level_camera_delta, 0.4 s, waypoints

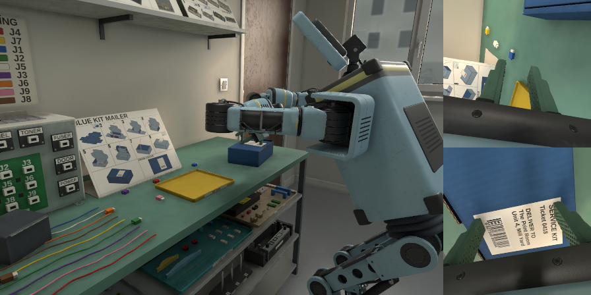R 154 348 1441, -2 100 1, -87 -3 49, 91. L 85 290 1251, -64 57 51, 45 82 -35, 30. Base. Camera 441, 0 26 97, 100 0 0

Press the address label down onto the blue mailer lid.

R500501499500500500500 L500500500 B500500500
